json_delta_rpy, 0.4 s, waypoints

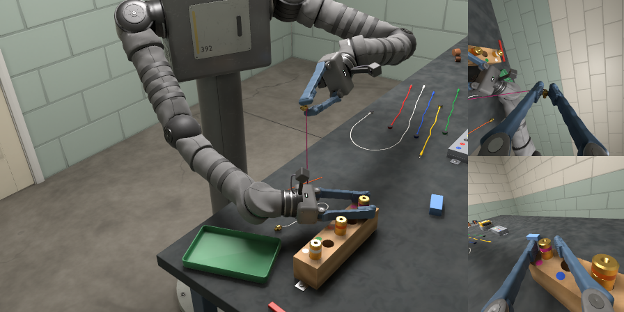R 696 160 897, 29 95 -9, 96 -29 0, 38. L 587 67 1123, 62 -77 -14, -21 -34 92, 12. Camera 1484 -338 1594, -83 21 -52, 28 96 -8

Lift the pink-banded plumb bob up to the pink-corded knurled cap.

{"right": {"position": {"x": -0.1, "y": 0.0, "z": 0.1}, "rotation": {"roll": -0.1, "pitch": -0.1, "yaw": 0.0}}, "left": {"position": {"x": -0.1, "y": 0.0, "z": 0.0}, "grip": 0.00}}
